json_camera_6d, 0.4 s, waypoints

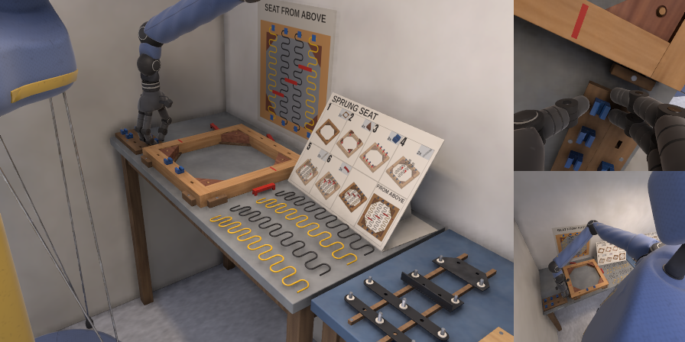R -358 -117 1705, -1 89 45, -57 37 -74, 25, tips 0 -25 176, 15 23 178, -15 23 178. Base. Camera 696, 0 -89 -45
{"arm": {"position": [-0.358, -0.117, 1.705], "rotation": [0.823, 0.259, -0.506, -0.568, 0.366, -0.737], "gripper": 0.025, "thumb": [0.000, -0.025, 0.176], "index": [0.015, 0.023, 0.178], "middle": [-0.015, 0.023, 0.178]}, "base": [0.000, 0.000, 0.000]}

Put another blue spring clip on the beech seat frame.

{"arm": {"position": [-0.358, -0.118, 1.702], "rotation": [0.823, 0.259, -0.505, -0.568, 0.365, -0.738], "gripper": 0.016, "thumb": [0.000, -0.019, 0.176], "index": [0.015, 0.018, 0.178], "middle": [-0.015, 0.018, 0.178]}, "base": [0.000, 0.000, 0.000]}
